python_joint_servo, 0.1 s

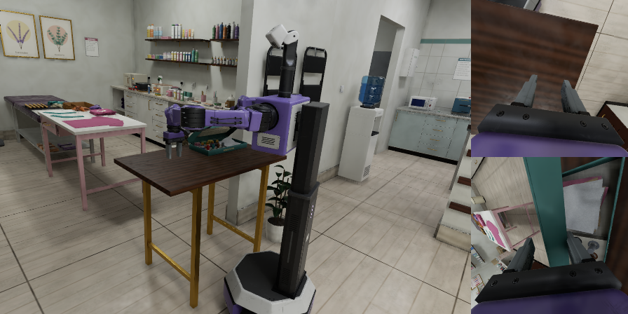R joints 105 81 70 115 -102 -72 -12, 562 -400 180, 60 -16 -78, -76 20 -62, 63. L joints 97 61 77 105 -59 -99 58, 495 280 123, 0 0 -100, 28 96 0, 49. Torso joints 770. Base. Camera -396 1362 579, 43 -85 -31, -88 -47 7
right.servo_j([1.838, 1.410, 1.223, 2.009, -1.779, -1.256, -0.202])
right.gripper.move(0.063)
left.servo_j([1.685, 1.068, 1.341, 1.837, -1.027, -1.722, 1.007])
left.gripper.move(0.049)
torso.move(0.770)
base.move(0.000, 0.000, 0.000)

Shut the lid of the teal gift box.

right.servo_j([1.804, 1.462, 1.187, 2.089, -1.905, -1.214, -0.137])
